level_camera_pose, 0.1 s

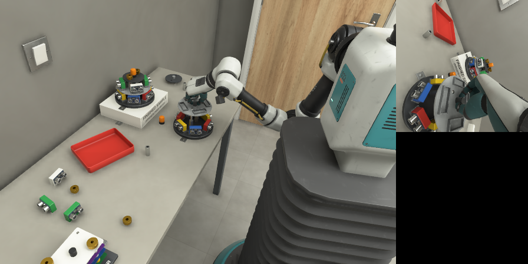R 37 612 946, 4 91 42, -100 0 8, 2, tips 15 36 124, 16 62 125, 7 45 63, -10 42 56, -22 41 51. Base. Camera 737, 5 63 78, 100 -7 0
R509653487504591542400500508002t500500500i500500500m500500500r500500500l500500500 B500500500

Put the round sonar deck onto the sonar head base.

R509657487504591542400500508000t501511497i501490497l501499501
